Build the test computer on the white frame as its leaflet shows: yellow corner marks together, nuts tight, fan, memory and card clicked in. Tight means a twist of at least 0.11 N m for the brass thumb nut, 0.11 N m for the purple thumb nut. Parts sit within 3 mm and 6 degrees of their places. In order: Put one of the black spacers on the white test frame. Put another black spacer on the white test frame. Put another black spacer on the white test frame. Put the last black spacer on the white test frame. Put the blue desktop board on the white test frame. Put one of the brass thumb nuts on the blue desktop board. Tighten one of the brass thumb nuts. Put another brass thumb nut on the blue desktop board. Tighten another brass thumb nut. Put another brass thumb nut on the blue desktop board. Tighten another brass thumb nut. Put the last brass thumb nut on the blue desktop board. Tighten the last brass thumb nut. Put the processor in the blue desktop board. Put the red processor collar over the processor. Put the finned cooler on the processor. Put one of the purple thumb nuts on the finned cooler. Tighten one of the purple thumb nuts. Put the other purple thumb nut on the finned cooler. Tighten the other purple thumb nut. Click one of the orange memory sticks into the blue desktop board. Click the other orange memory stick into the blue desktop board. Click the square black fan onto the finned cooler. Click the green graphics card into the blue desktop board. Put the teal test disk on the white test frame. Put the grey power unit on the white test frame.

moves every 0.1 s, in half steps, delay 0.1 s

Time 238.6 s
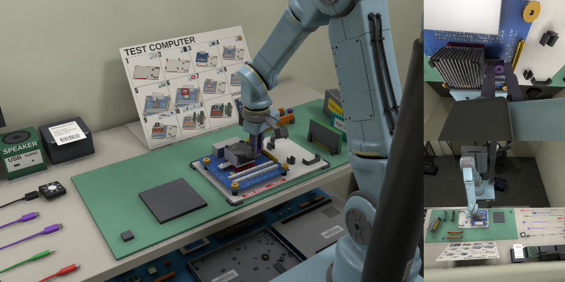C530 R523644479500600500581500559016e554533431

R498500508500608500500
R498500508500608500500
R500500508500606500500
R502500509500608500500
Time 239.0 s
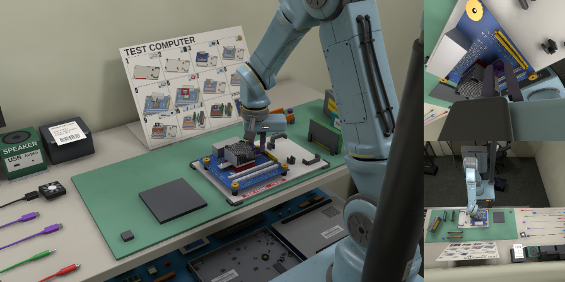C530 R523644481500600501598500480016e549533430

R504500507500608500500
R504500507500610500500
R505500505500610500500
R507500504500606500500
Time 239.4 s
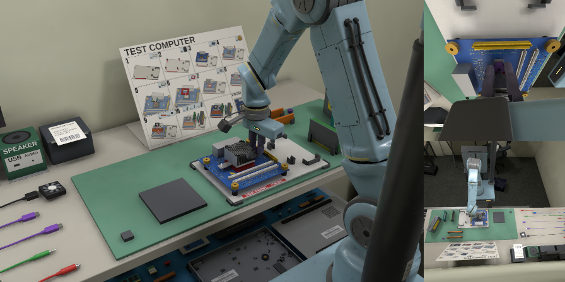C530 R524644482500600501551500414016e543534427

R508500502500606500500
R508500502500604500500
R506500500500590500500
R504500499500570500500
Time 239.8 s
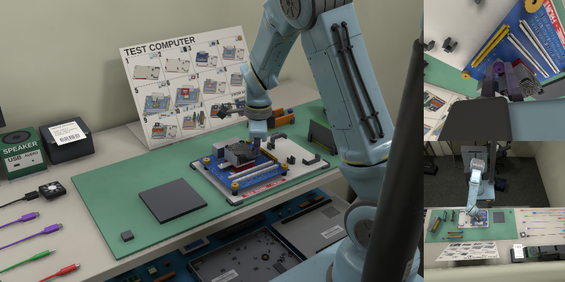C530 R525643482501600501474501403016e538535425

R502500501500538500500
hold
R500500500500502500500
hold
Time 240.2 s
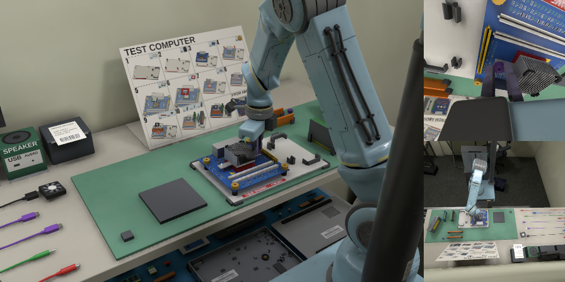C530 R526643482501600500451501413016e537535424

hold
R501500502500498500510
R501500504500494500504
R499500504500472500500
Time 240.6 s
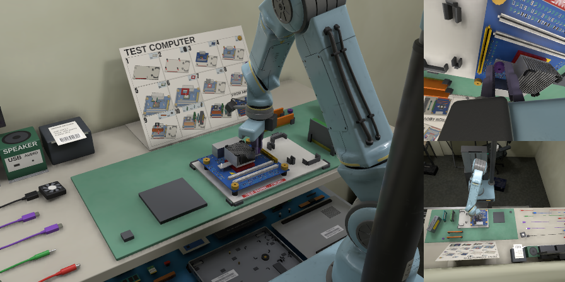C530 R526643483501600501452501412020e537535424

R495500503500444500500
R493498502500418500500
R492496500500400500500
R492494498500394500500
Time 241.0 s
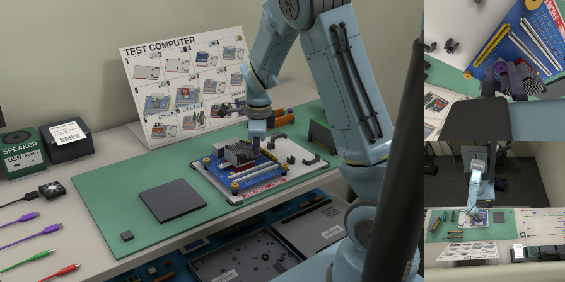C530 R525643483501600501499501400020e540535426

R492494498500392500500
R491494496500390500500
R491496494500392500500
R494498492500390500500
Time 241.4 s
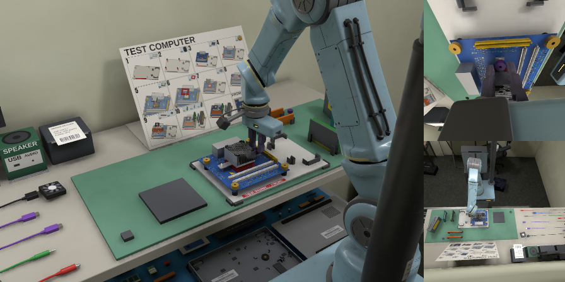C530 R522642482500600501580500440020e547533428

R496500491500394500500
R499500489500392500500
R501500490500392500500
R503500490500390500500
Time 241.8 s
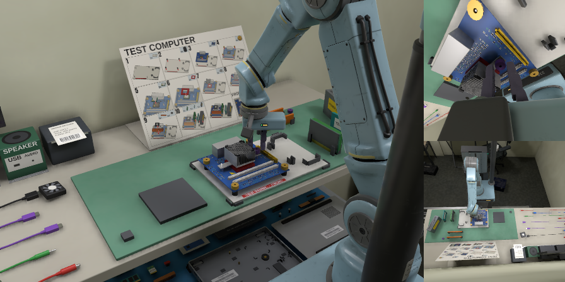C530 R522642480500600500598500518020e551533429

R504500491500390500500
R506500493500394500500
R508500494500392500500
R508500494500394500500
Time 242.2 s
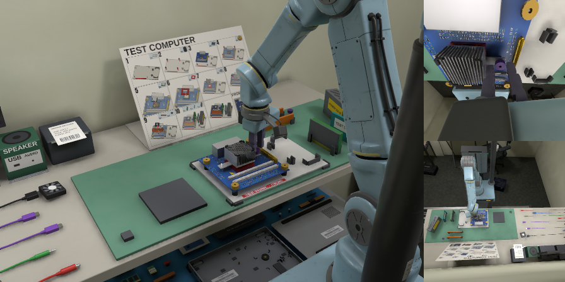C530 R523642479500600500561500579020e555532431

R509500496500394500500
R510500501500392500500
R510502503500392500500e531504516
R510504503500392500500
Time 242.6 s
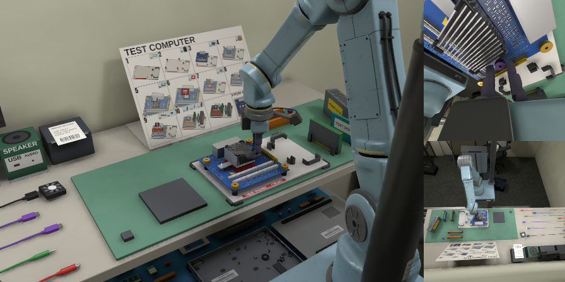C530 R525642478500600500472500596020e562532433

R509506504500392500500
R507506506500392500500
R506508508499392502500
R504504509499392502500
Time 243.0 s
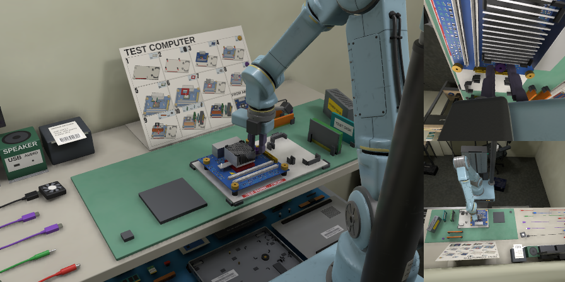C530 R526643479500600500416500554020e566534437

R502502509500394500500
R500500508500408500500
R500500506500430500491
R497500503500464500500
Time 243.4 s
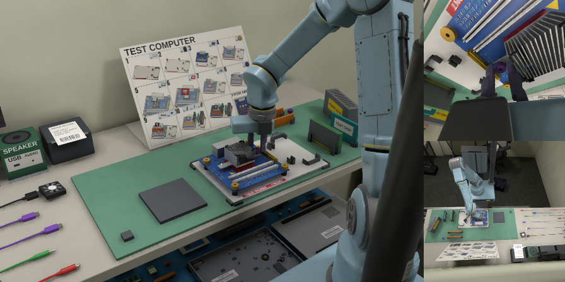C530 R527644481499600500402499478019e573536442

R498500501500492500500
R501500498500526500500
R501500496500558500500
R502500494500584500493
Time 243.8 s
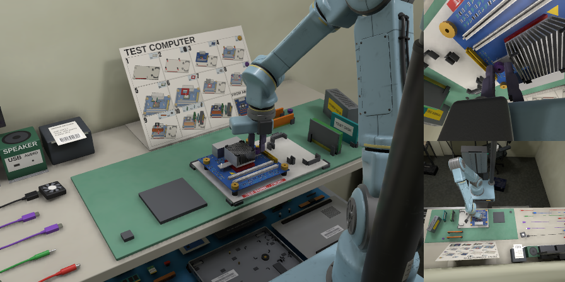C530 R526644481499600500401499487016e573536442

R500500494498600499500
R498500493498608499500
R498500493501610498500
R495500495501606498500
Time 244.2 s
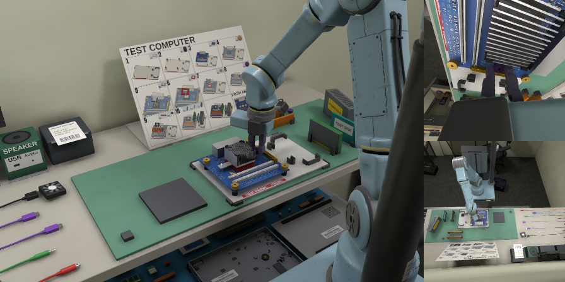C530 R526644479499600500426499568016e566534437

R495500495501608498500
R493500496500610500500
R492500498500608500500
R492500500500606500500
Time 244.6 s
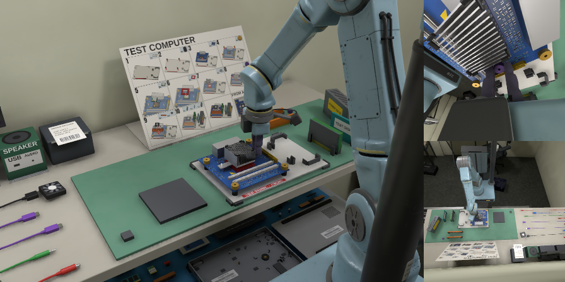C530 R524644478499600500500500600016e560533434

R494500500498608499500
R493500502498610499500
R493500504498608499500
R495500505500606500500
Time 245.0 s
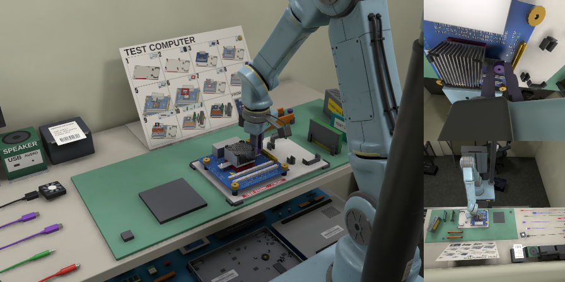C530 R523644479499600500567500575016e556533432

R496500507500608500500
R498500508498608499500
R498500508498610499500
R500500508500608500500
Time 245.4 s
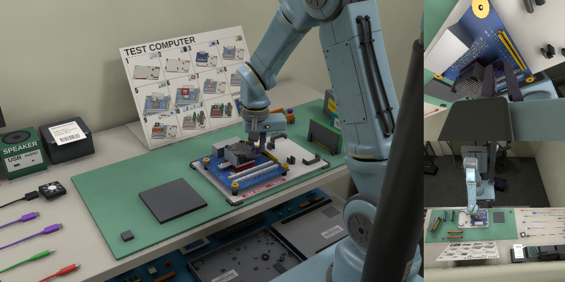C530 R523644481500600500599500489016e549533430

R502500507500606500500
R504500507500608500500
R504500507500608500500
R505500505500606500500
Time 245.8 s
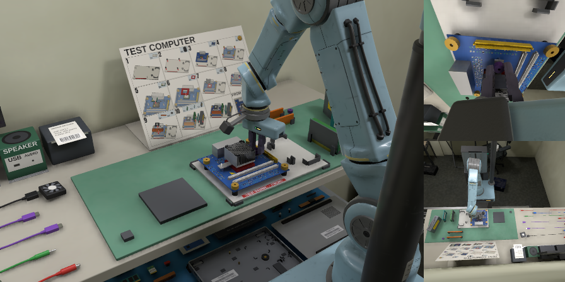C530 R523644482500600501568501427016e545534428

R507500504500608500500
R508500502500608500500
R508500502500604500500
R506500500500590500500
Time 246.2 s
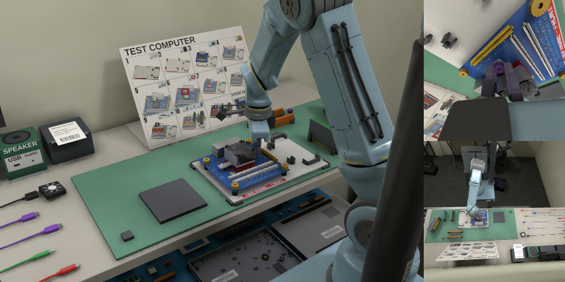C530 R525644483500600501483501401016e539535425

R504500499500570500500
R502500501500538500500
R502500501500512500500
hold
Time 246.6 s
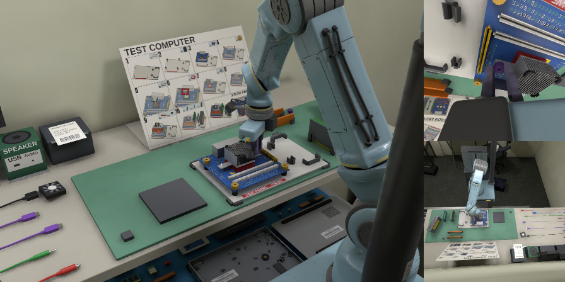C530 R526644482500600501451501413016e536536424

hold
R501500502500498500510
R501500504500494500504
R501500504500472500500
R498500506500444500500
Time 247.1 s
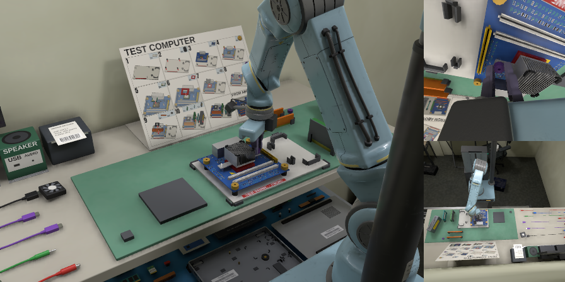C530 R526644482500600501455501411016e536536424

R494498507500416500500
R492496506500398500500
R490494499500390500500
R491492496502390501500
